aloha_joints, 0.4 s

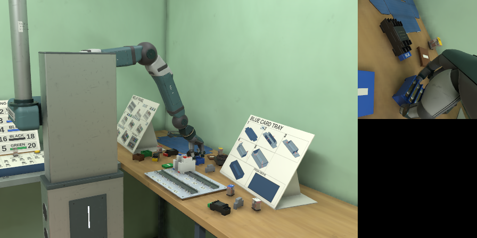R joints 87 74 82 -14 -20, 91 -636 23, -20 -7 -98, 31 -95 0, 29, tips 15 15 124, 15 75 125, 6 43 70. Torso joints 792. Base. Camera -1328 362 556, 84 -52 -19, -52 -85 2
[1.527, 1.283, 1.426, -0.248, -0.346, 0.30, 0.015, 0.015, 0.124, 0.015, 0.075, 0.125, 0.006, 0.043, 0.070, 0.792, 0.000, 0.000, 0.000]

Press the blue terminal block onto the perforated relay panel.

[1.528, 1.222, 1.498, -0.260, -0.348, 0.12, 0.017, 0.039, 0.120, 0.017, 0.053, 0.120, 0.006, 0.044, 0.067, 0.792, 0.000, 0.000, 0.000]
